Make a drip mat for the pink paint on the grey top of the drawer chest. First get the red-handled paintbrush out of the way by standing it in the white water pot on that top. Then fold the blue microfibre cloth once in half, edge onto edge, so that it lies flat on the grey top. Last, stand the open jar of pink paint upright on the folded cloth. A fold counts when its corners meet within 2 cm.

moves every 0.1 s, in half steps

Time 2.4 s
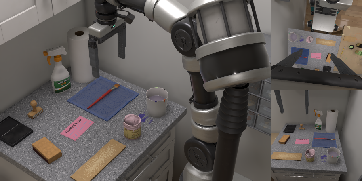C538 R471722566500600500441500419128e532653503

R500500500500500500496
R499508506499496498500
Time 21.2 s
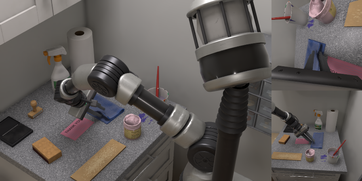C538 R457805604538577551454564438019e474695516

R482446471501500502509
R484428460501504509500
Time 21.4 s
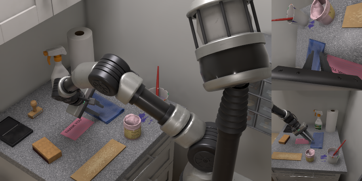C538 R455800602538577551454564438028e475693514

R495422451499508517524
R521434451497518533500
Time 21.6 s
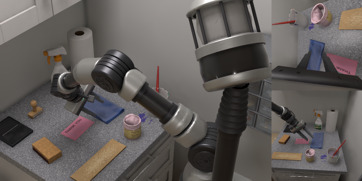C538 R454795599536578551451562439049e478687511

R544452450496524545522
R563468454495530555500
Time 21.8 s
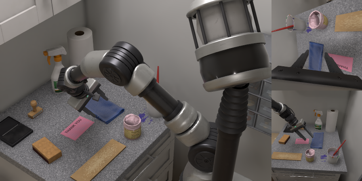C538 R458790594527584548437553443071e484679509

R572474456494530561521
R573478455493530564500
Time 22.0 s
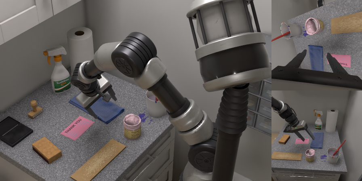C538 R464788590516588545424540448091e493671507

R577480457494530561507
R581490455494528554500
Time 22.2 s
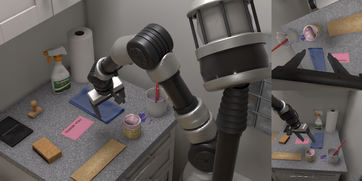C538 R470786587504590543414525455098e503663505

R585498455494524547500
R587508454496520538500
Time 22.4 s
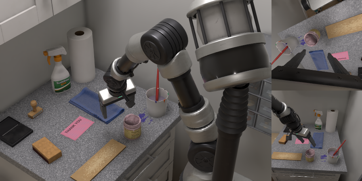C538 R475786584497591542410516459098e513658503

R584514458498516530500
R567514467499510520500
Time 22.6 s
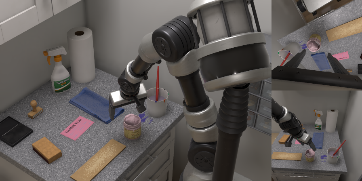C538 R482787580490590542407506464098e520656502

R546512475499508513500
R526506488
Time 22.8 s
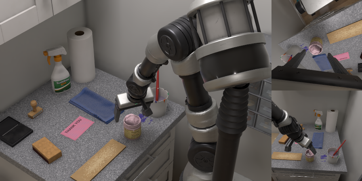C538 R488788577486590542406501466098e523654501

R510502494499502503500
hold
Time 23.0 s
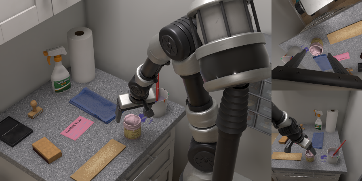C538 R488788577486590542406500467098e524654501

hold
hold
R502512503
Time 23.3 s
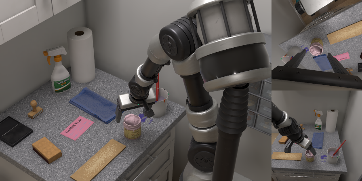C538 R488788577486590542406500467098e525654501

R503528505
R503552508
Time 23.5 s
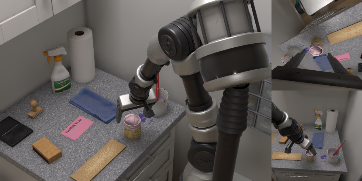C538 R489790577486590542406501467098e523655502

R501570509498500501493
R503576508
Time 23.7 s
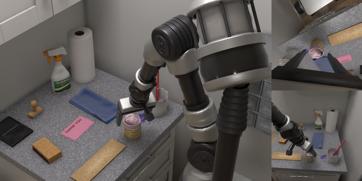C538 R489795578486590542406500467097e518657505

R503572508498500501489
R500558504
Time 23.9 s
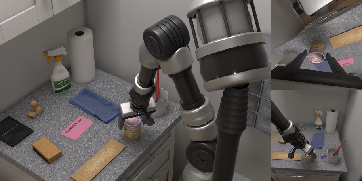C538 R489801579486590541406500467086e513660510

R499542503
R499524503
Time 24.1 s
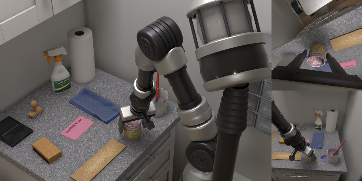C538 R489805579486590541406500467086e509662512

hold
hold
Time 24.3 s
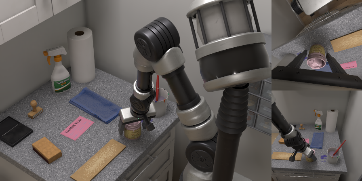C538 R489806579485590541406500467086e508663513

R500500500500500500475
hold
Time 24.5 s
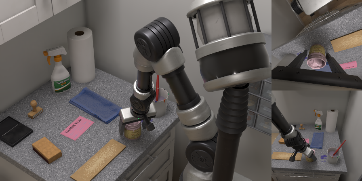C538 R489806579485590541406500467084e508663513

hold
hold
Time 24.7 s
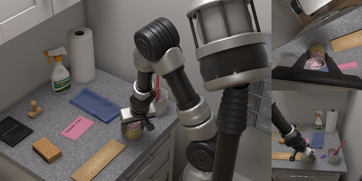C538 R489806579485590541406500467067e508663513

R500498500
R500490500500500500494
R500478500
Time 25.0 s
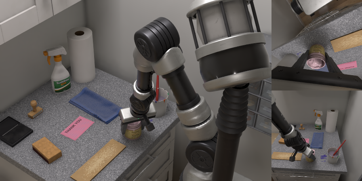C538 R489806579486590541406500467067e508663513

R500460500
R500448500
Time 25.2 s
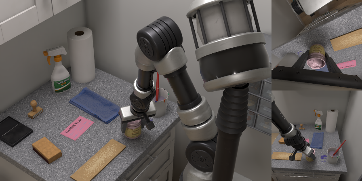C538 R489804579485590541406500467067e511661512

R500444500
R500452500
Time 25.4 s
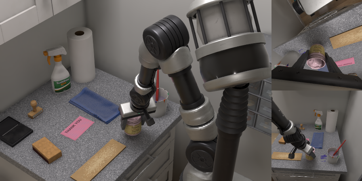C538 R489799579485590541406500467067e515659509

R500468500
hold
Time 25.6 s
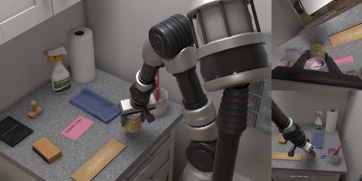C538 R489796579485590541406500467067e518657508

hold
hold
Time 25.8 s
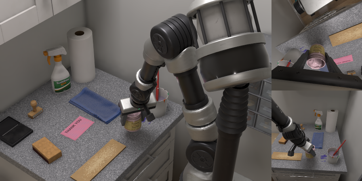C538 R489795579485590541406500467067e519657507

hold
R493498507
R484500515
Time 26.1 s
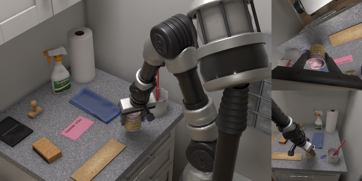C538 R488795580485590541406500467067e519657507

R467500533
R451500550
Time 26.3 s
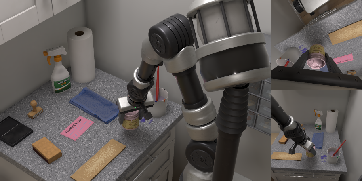C538 R486795582486590541406500467067e518658509

R431500570
R418500584
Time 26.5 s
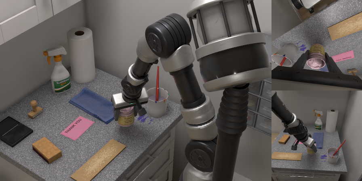C538 R480795588486590541406500467067e516659512

R409500592
R405500597
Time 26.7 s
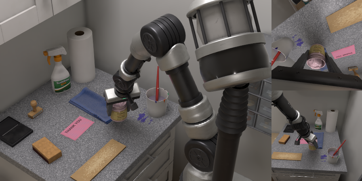C538 R473796596486590541406500467067e512662518

R404500598
R405500597
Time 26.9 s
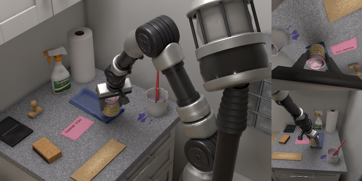C538 R465796604486590540406500467067e509666523

R409502594
R413506587
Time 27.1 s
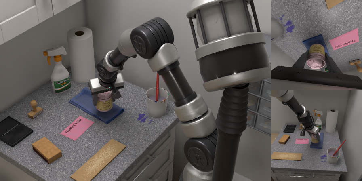C538 R458796612486590540406500467067e505671528

R428516573
R446528556
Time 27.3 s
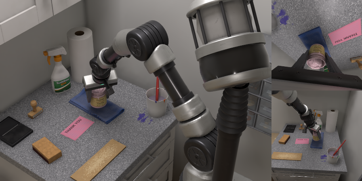C538 R453797617486590540406500467067e502676533

R466536536
R480540520
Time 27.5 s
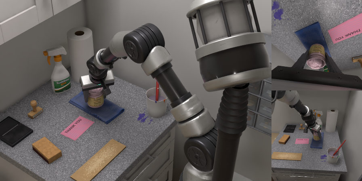C538 R449801621486590541406500467067e500680536

R491532508
R497524502
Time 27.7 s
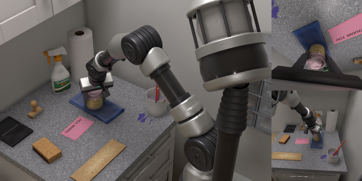C538 R448803622486590541406500467067e498682538

hold
hold
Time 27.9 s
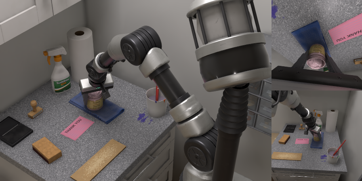C538 R448804622485590541406500467067e498683538

hold
R500502500499500498531
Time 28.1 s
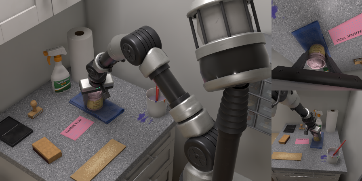C538 R448804622485590541406500467068e498683538

hold
R500502500
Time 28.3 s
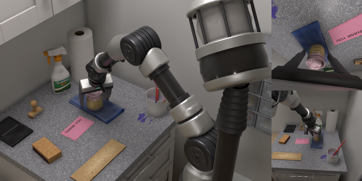C538 R448805622486590541406500467098e497683538

hold
R500498500
R502488496
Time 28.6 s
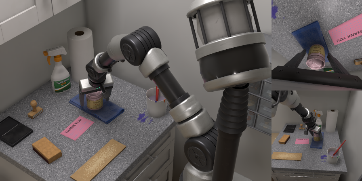C538 R448805622486590541406500467098e497684538

R503472491
R508446478
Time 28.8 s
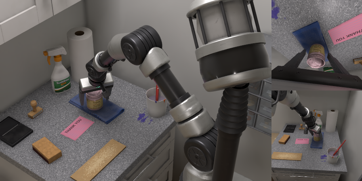C538 R449802621486590541406500467098e498682537

R512422466
R517402453
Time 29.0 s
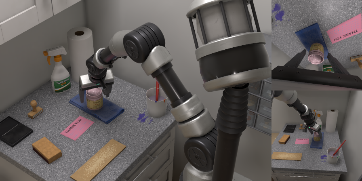C538 R450796618486590541406500467098e500679534

R523392443
R524392434
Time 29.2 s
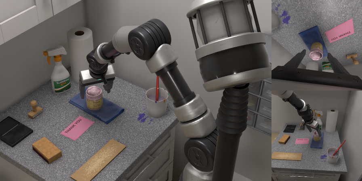C538 R451787613486590541406500467098e504672529

R525398432
R522420441
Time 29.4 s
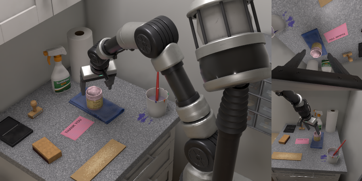C538 R453778608486590541406500467098e508667523

R515444457
R509470477
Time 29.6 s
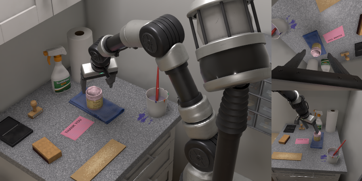C538 R454774604486590541406500467098e512663518

hold
hold
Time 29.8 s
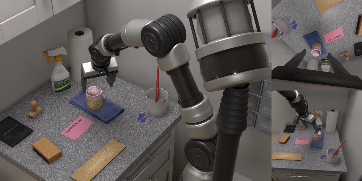C538 R455773603486590541406500467098e513662517

hold
R500500500
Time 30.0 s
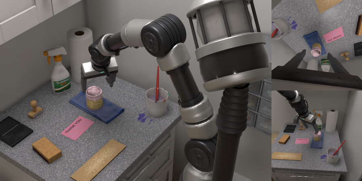C538 R455773603486590541406500467098e513662517

hold
hold
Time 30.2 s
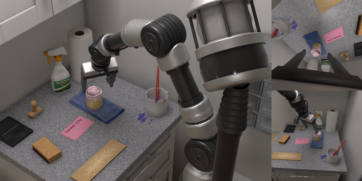C538 R455773603486590541406500467098e513662517

hold
hold
